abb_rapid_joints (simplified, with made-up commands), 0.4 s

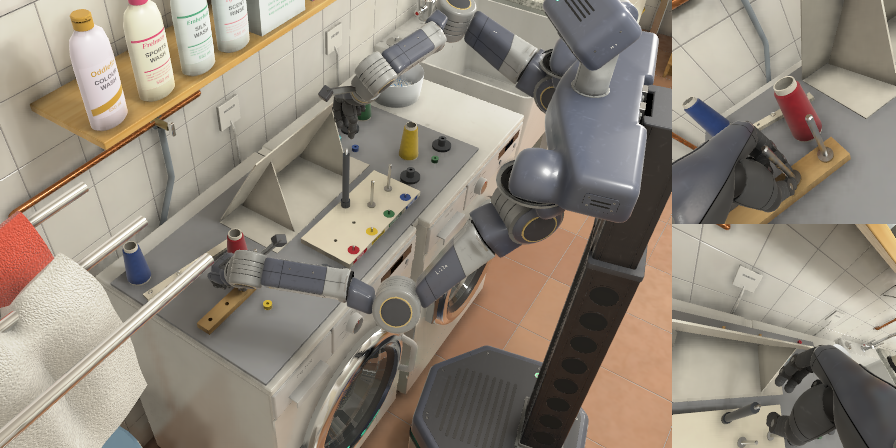R joints 9 107 -93 80 73 -106 111, 534 -56 278, -1 0 -100, 70 -71 -1, 32, tips 15 24 125, 24 70 126, 6 71 126, -10 40 66, -21 39 60. L joints 35 54 -37 44 62 -65 -37, 655 301 43, -3 -21 -98, -92 39 -5, 0, tips 15 -37 124, 16 -55 125, 6 -43 72, -10 -40 64, -21 -39 58. Torso joints 635. Base. Camera 68 1162 1229, 27 -66 -70, -93 -38 0
T_ROB_R: MoveAbsJ [9.2,106.8,-92.7,80.3,73.2,-105.7,111.1], v10, fine, tool0;
T_ROB_R: g_MoveTo 31.6;
T_ROB_R: Set_thumb [14.9,23.7,124.7];
T_ROB_R: Set_index [23.9,70.0,125.5];
T_ROB_R: Set_middle [5.9,70.6,125.9];
T_ROB_R: Set_ring [-10.1,40.3,66.0];
T_ROB_R: Set_little [-21.5,39.0,59.9];
T_ROB_L: MoveAbsJ [35.3,54.0,-37.0,43.6,62.2,-64.6,-37.4], v10, fine, tool0;
T_ROB_L: g_MoveTo 0.0;
T_ROB_L: Set_thumb [15.1,-37.3,123.7];
T_ROB_L: Set_index [16.2,-55.3,124.9];
T_ROB_L: Set_middle [5.8,-43.4,72.1];
T_ROB_L: Set_ring [-9.6,-39.9,64.3];
T_ROB_L: Set_little [-21.3,-39.1,57.9];
Set_torso [634.7];
Set_base [0.0,0.0,0.0];

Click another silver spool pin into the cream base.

T_ROB_R: MoveAbsJ [9.2,106.8,-92.7,80.4,73.2,-105.8,111.1], v10, fine, tool0;
T_ROB_R: Set_thumb [15.0,23.0,124.5];
T_ROB_R: Set_index [23.9,70.2,125.6];
T_ROB_R: Set_middle [6.0,70.5,125.9];
T_ROB_R: Set_ring [-10.1,40.4,66.1];
T_ROB_R: Set_little [-21.2,39.0,59.9];
T_ROB_L: MoveAbsJ [37.5,55.4,-39.1,50.2,62.2,-68.5,-31.6], v100, fine, tool0;
T_ROB_L: Set_thumb [16.2,-41.8,122.5];
T_ROB_L: Set_index [17.2,-52.5,123.7];
T_ROB_L: Set_middle [6.6,-43.5,67.6];
T_ROB_L: Set_ring [-9.6,-39.8,60.4];
T_ROB_L: Set_little [-20.7,-39.1,54.4];
Set_base [-0.1,0.0,0.0];
